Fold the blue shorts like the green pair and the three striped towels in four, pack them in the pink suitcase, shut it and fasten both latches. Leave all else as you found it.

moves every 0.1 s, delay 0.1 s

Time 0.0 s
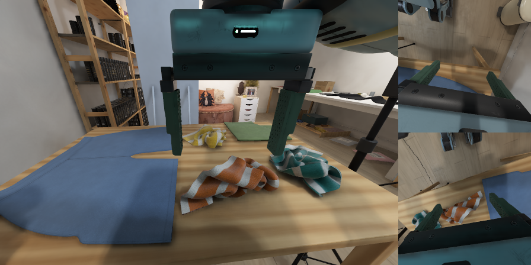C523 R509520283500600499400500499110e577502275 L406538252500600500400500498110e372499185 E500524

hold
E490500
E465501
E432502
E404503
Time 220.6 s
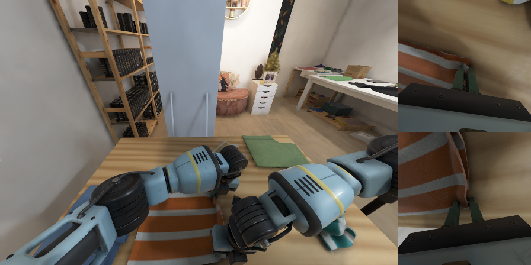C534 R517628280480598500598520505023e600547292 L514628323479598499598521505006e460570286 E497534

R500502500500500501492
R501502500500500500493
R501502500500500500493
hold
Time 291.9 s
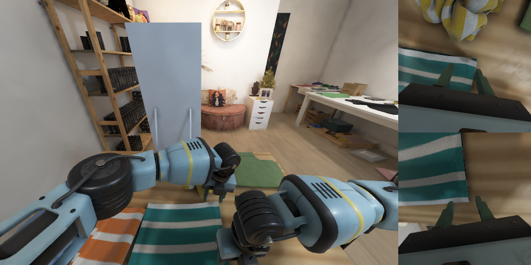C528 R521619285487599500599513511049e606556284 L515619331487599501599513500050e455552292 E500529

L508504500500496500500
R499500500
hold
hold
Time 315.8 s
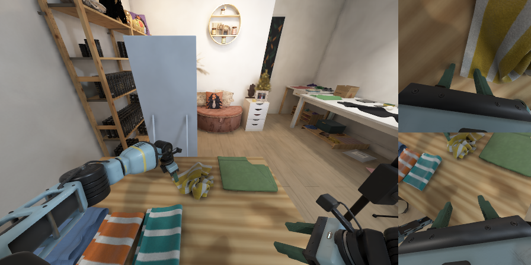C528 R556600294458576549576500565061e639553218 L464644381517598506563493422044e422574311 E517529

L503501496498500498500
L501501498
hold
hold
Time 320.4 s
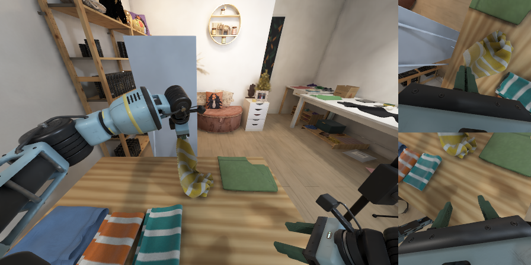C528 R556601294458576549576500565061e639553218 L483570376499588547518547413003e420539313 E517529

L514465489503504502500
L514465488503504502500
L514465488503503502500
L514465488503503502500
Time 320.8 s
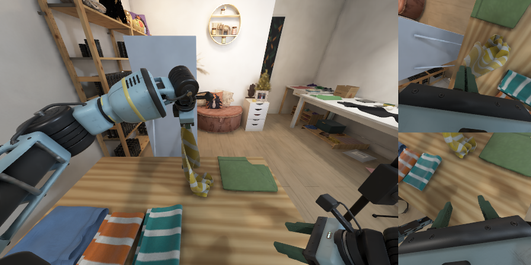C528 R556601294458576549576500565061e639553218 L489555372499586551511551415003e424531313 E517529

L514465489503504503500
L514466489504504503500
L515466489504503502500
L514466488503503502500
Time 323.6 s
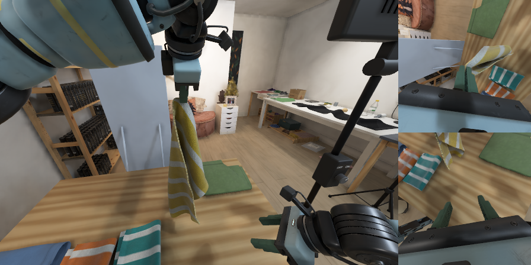C525 R541602303449576540562500579061e638554245 L488517339487582556518557420003e428501287 E506526

hold
hold
hold
hold
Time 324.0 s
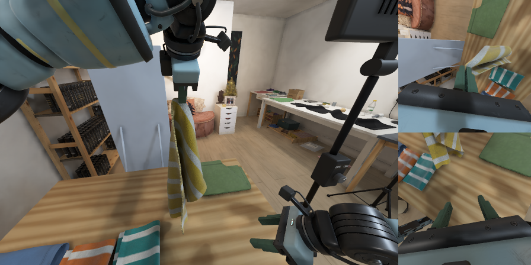C525 R541602303449576540562500579061e638554245 L488517339487582556518557420003e428501287 E506526

hold
hold
hold
hold
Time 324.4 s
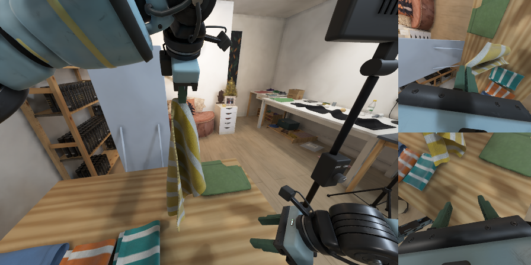C525 R541602303449576540562500579061e638554245 L488517339487582556518557420003e428501287 E506526

hold
hold
hold
hold
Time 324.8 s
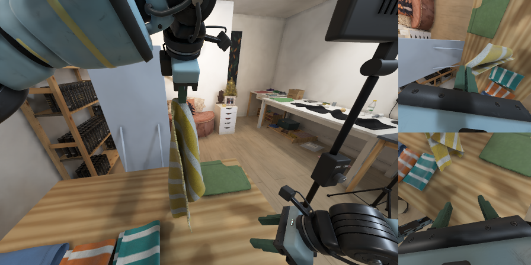C525 R541602303449576540562500579061e638554245 L488517339487582556518557420003e428501287 E506526

hold
hold
hold
hold
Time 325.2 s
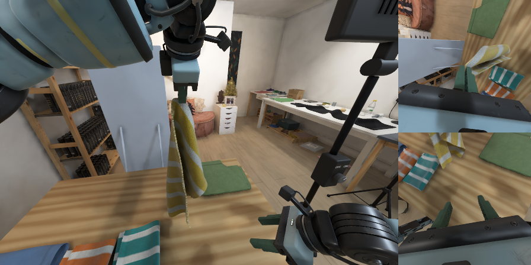C525 R541602303449576540562500579061e638554245 L488517339487582556518557420003e428501287 E506526

hold
hold
hold
hold
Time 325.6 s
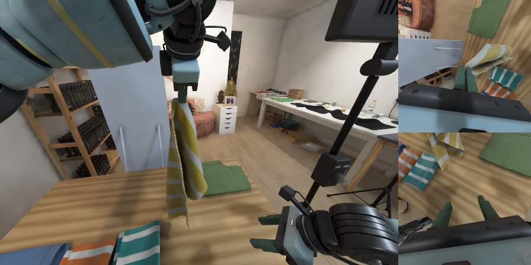C525 R541602303449576540562500579061e638554245 L488517339487582556518557420003e428501287 E506526

hold
hold
hold
hold
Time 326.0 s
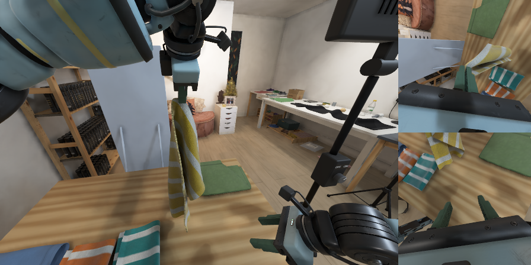C525 R541602303449576540562500579061e638554245 L488517339487582556518557420003e428501287 E506526

hold
hold
hold
hold
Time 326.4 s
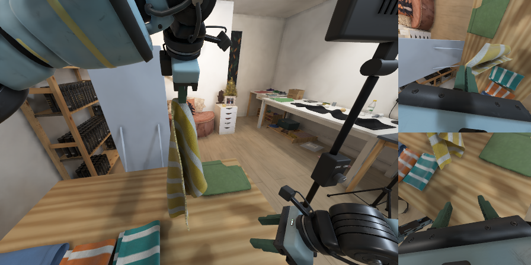C525 R541602303449576540562500579061e638554245 L488517339487582556518557420003e428501287 E506526

hold
hold
hold
hold
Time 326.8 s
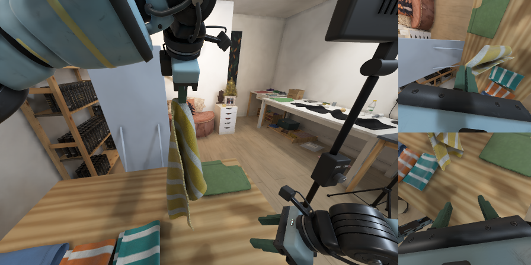C525 R541602303449576540562500579061e638554245 L488517339487582556518557420003e428501287 E506526

hold
hold
hold
hold
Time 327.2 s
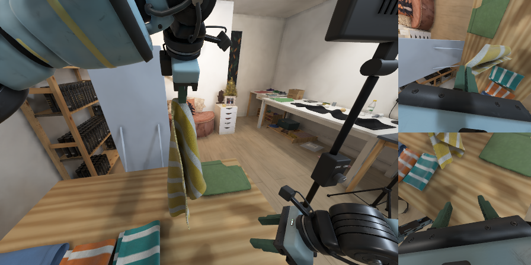C525 R541602303449576540562500579061e638554245 L488517339487582556518557420003e428501287 E506526

hold
hold
hold
hold
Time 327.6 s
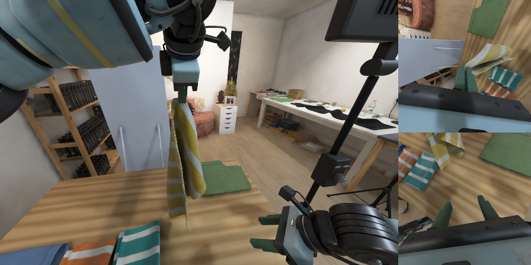C525 R541602303449576540562500579061e638554245 L488517339487582556518557420003e428501287 E506526

hold
hold
hold
hold
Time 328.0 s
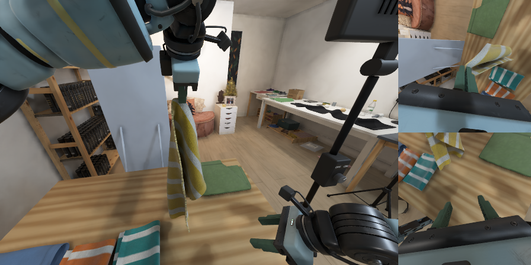C525 R541602303449576540562500579061e638554245 L488517339487582556518557420003e428501287 E506526

hold
hold
hold
hold
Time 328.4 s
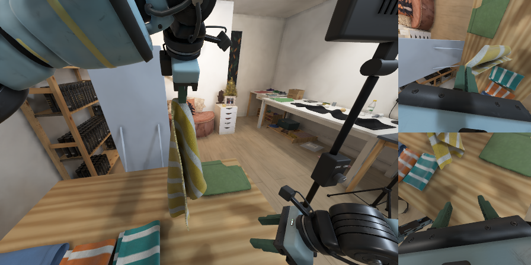C525 R541602303449576540562500579061e638554245 L488517339487582556518557420003e428501287 E506526

hold
hold
hold
hold
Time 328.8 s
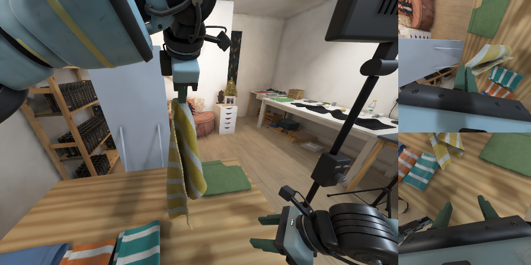C525 R541602303449576540562500579061e638554245 L488517339487582556518557420003e428501287 E506526

hold
R498496503501498502500 L500500499500502502500
R496491505503497505500 L499500499499505504500
R495488507504496507500 L499499500499507505500
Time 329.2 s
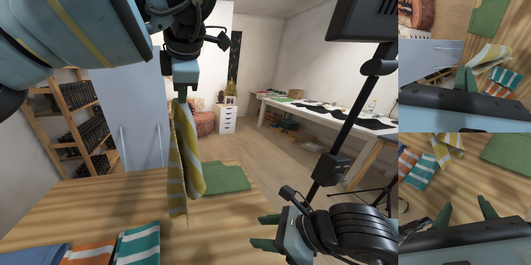C525 R541601304447575540560500580061e638554245 L488517339487582556516557419003e428501287 E506526

R495488507504496508500 L499499500498508505500
R495489507505496508500 L499500499498508505500
R495489506505496507500 L498500499498509506500
R495489506504496507500 L499500499498510507500
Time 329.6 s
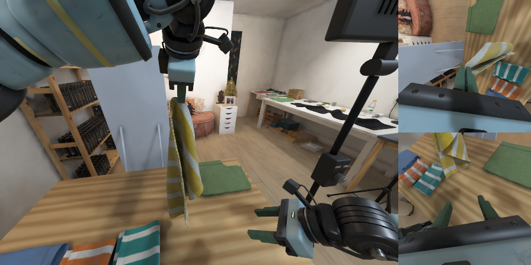C525 R538596307436565541555502583061e639555243 L487517339487582555502556417003e427501286 E506526

R495488506504496507500 L499500499498511507500
R496488506504496507500 L499500500497512508500
R496488506504496507500 L499499500497512508500
R495489506504496507500 L499500500498513508500
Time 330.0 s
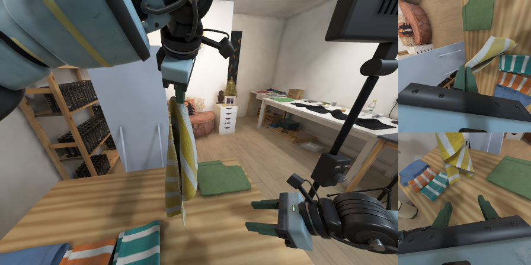C525 R537591309428556540550502587061e639555242 L486517339487583554481552416003e427501286 E506526

R495489506505496508500 L499500499498513509500
R495488506505496508500 L499500499497514509500
R496488506504496507500 L499499499497514509500
R496489506504496507500 L499499500497515509500
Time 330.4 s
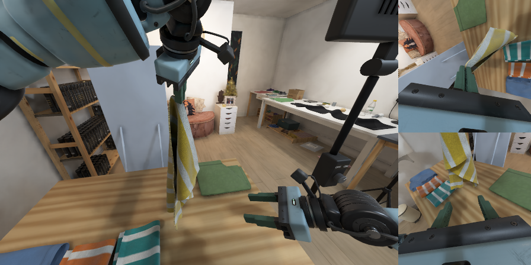C525 R535586312420546539545502589061e639556242 L486517338487583554462546420003e427501286 E506526

R496488506504496507500 L499500500497515510500
R496488507504496507500 L499500500497515510500
R496489506504496507500 L499500499497515510500
R497494503503498504500 L499499499497516510500
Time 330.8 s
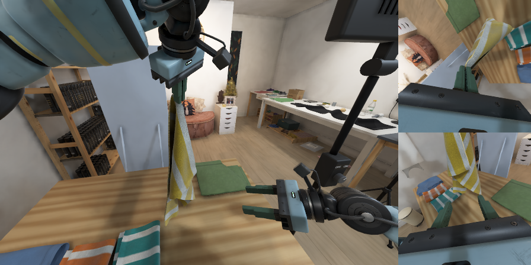C525 R533581315413534536539501592061e638561243 L486517338488584553436534431003e426501286 E506526

R499498501 L499499499497516510500
L498499500497516510500
L498500500497516510500
L499500500497515509500
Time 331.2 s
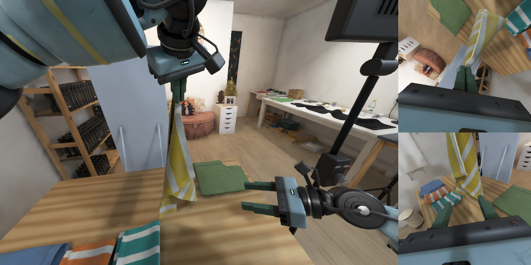C525 R532579315412531536538500593061e638561243 L485517338488584552419522445003e426501286 E506526

L499500499497515509500
L499500499498516510500
L499500499498516510500
L499500500497515509500
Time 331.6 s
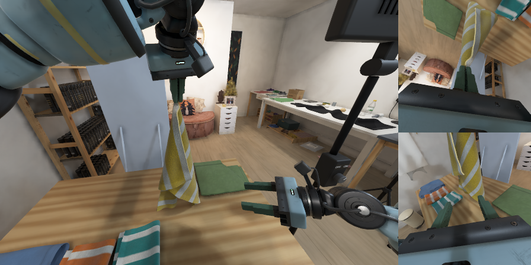C525 R532580315412531536538500593061e638561243 L485517338488585552407508465003e426501286 E506526

L499499500497514509500
L499500499497514509500
L499500499498514508500
L499500499498513508500
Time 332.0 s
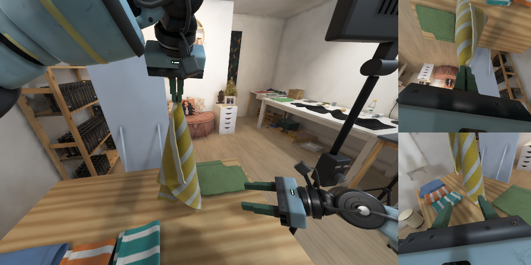C525 R532580315412531536538500593061e638561243 L484517337488585551401494486003e425501286 E506526

L499499500498513508500
L499499499497512507500
L499499499498512506500
L499500500498511506500
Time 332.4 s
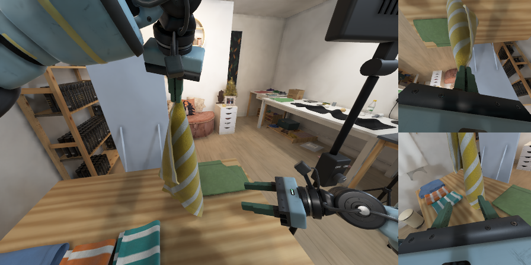C525 R532580315412531536538500593061e638561243 L484517337488586550402482508003e425501286 E506526

L499500500498510506500
L499500499498509506500
L499500499498508505500
L499500499499507504500
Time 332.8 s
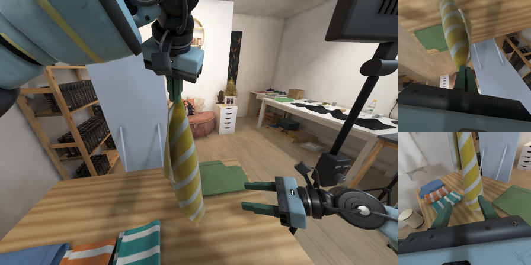C525 R532580315412531536538500593061e638561243 L483517337488586549406474523003e425502286 E506526

L499500500499506503500
L499500500499504502500
hold
hold
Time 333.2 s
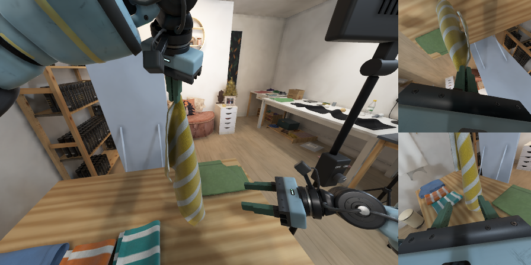C525 R532580315412531536538500593061e638561243 L483517337489587549409471530003e424502286 E506526

hold
hold
hold
hold
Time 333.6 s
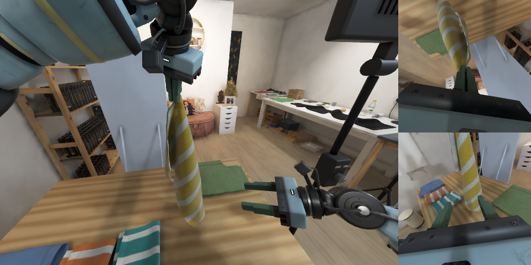C525 R532580315412531536538500593061e638561243 L483517337489587549409471530003e424502286 E506526

hold
hold
hold
hold
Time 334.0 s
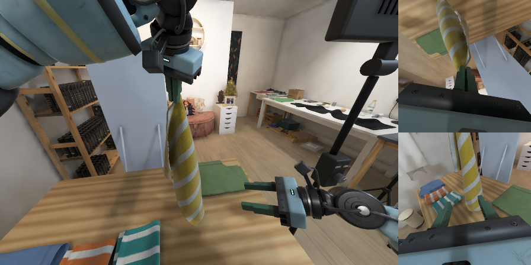C525 R532580315412531536538500593061e638561243 L483517337489587549409471530003e424502286 E506526

hold
hold
hold
hold
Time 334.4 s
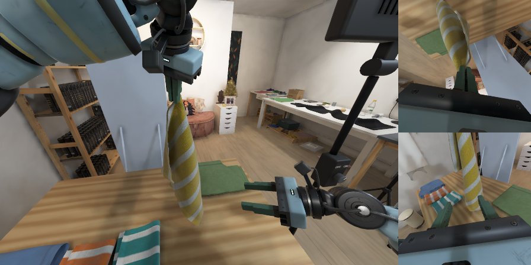C525 R532580315412531536538500593061e638561243 L483517337489587549409471530003e424502286 E506526

hold
hold
hold
hold
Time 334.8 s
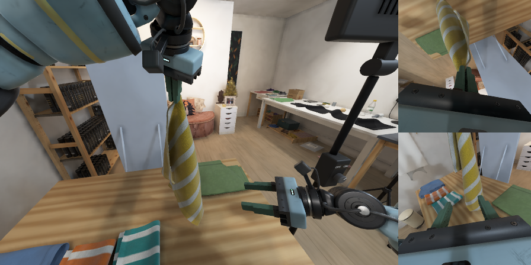C525 R532580315412531536538500593061e638561243 L483517337489587549409471530003e424502286 E506526

hold
hold
hold
hold
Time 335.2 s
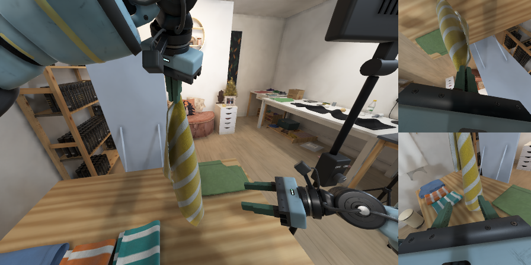C525 R532580315412531536538500593061e638561243 L483517337489587549409471530003e424502286 E506526

hold
hold
hold
hold
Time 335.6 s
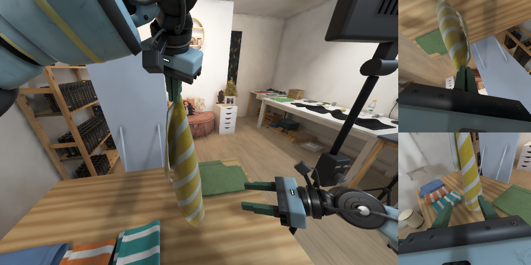C525 R532580315412531536538500593061e638561243 L483517337489587549409471530003e424502286 E506526

hold
hold
hold
hold
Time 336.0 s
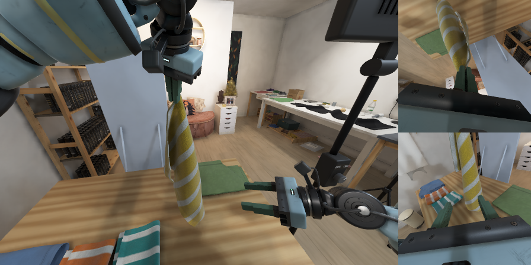C525 R532580315412531536538500593061e638561243 L483517337489587549409471530003e424502286 E506526

hold
hold
hold
hold
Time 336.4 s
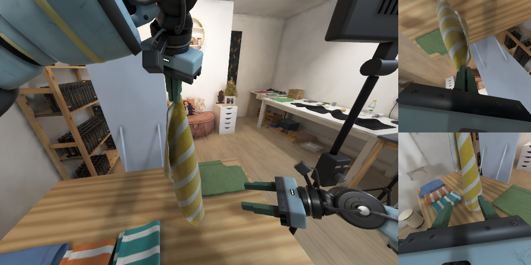C525 R532580315412531536538500593061e638561243 L483517337489587549409471530003e424502286 E506526

hold
hold
hold
hold
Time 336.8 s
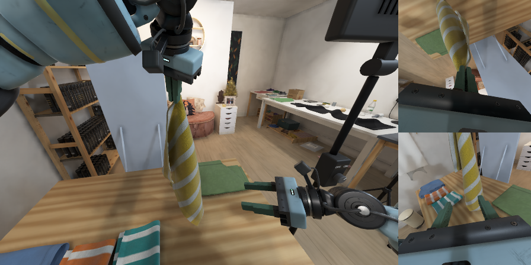C525 R532580315412531536538500593061e638561243 L483517337489587549409471530003e424502286 E506526

hold
R490499499501502500475e498490507
R480497499502504500500
R479496499502504500500 L500499500
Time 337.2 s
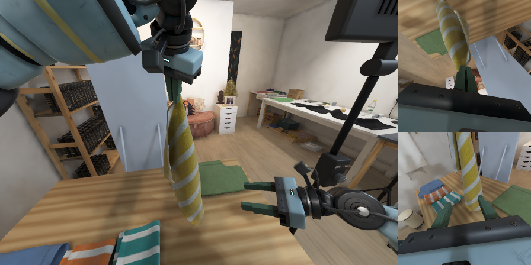C525 R529579315413531538540499592048e637558246 L483517337489587549409471530003e424502286 E506526

R483497498501503500500e493478515
R487498497500503500500e495485511
R486498497501503500500e494501510
R481498498501504500500e492521512
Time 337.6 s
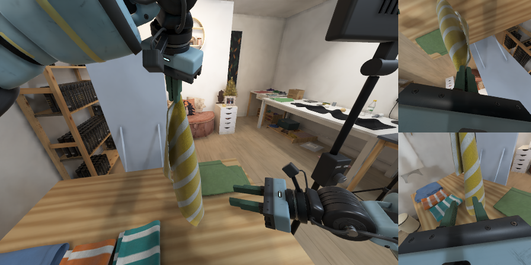C525 R522578314415531543544497590036e635553251 L483516337489587549409471530003e425502286 E506526

R477497499502505500500
R476496500502506500500
R476495501502506500500
R475497505502505500500
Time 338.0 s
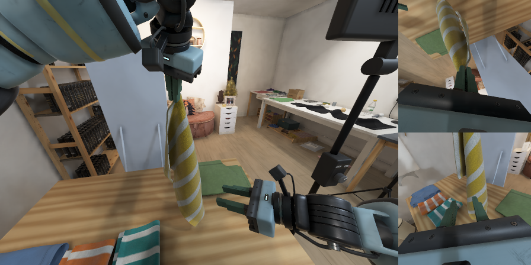C525 R514577313418530549550495587036e630563256 L483516337489587549409471530003e425501286 E506526

R474498509502505500500e476518523
R474498511502504500500
R474499510502504500500
R474500510501504500500
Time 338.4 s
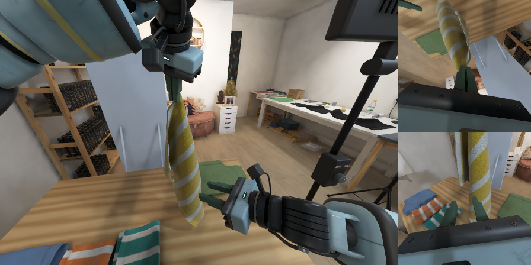C525 R503576316421528555555493583036e620571265 L483516337489587549409471530003e425501286 E506526

R474499510501504500500
R474498510502503500500e471507518
R477499508501503500500e474505516
R487500505e485503509
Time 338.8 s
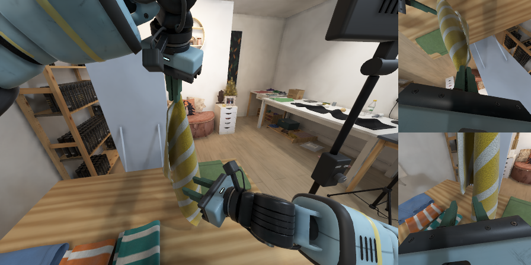C525 R490575321425527560560491579036e605577275 L483516337489587549409471530003e425502286 E506526

Re495502502
hold
hold
hold
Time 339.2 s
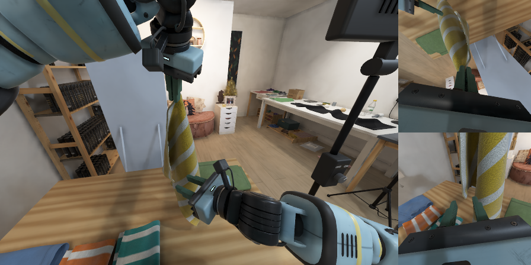C525 R488575322426527561561491579036e604577276 L483516337489587549409471530003e424502286 E506526

hold
hold
hold
hold
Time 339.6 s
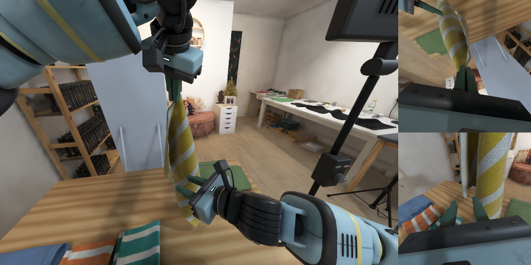C525 R488576322425527561561491579036e604577276 L483516337489587549409471530003e425502286 E506526

hold
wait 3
R491503508500500500492
R482507515
R477508518
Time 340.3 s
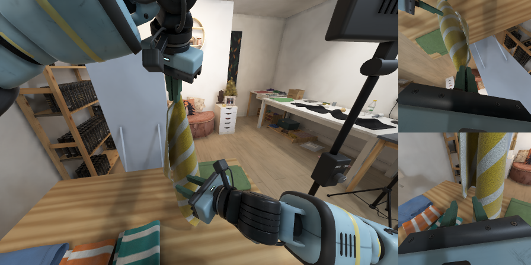C525 R485576324425527561561491579028e600579278 L483516337489587549409471530003e424502286 E506526

R478508519e478502510
R479508518e478500510
R480507516e479501508
R488505510e487501505
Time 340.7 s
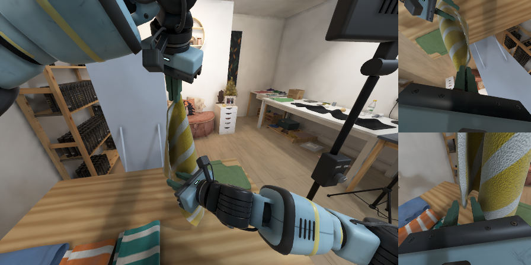C525 R476580332425527561561491579028e590579281 L483516337489587549409471530003e425502286 E506526

R496501504
hold
hold
hold
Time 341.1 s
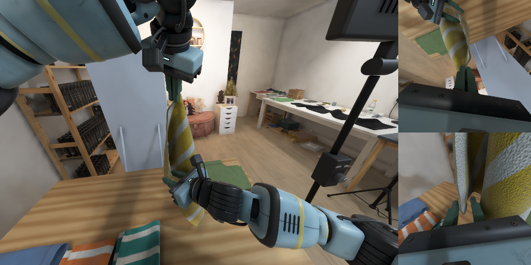C525 R474580333425527561561491579028e589579282 L483516337489587549409471530003e425501286 E506526

hold
hold
hold
R500500500500500500472
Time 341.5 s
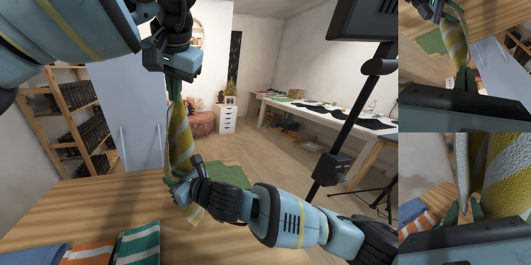C525 R474580333425527561561491579028e589579282 L483516337489587549409471530003e425501286 E506526

hold
hold
hold
hold
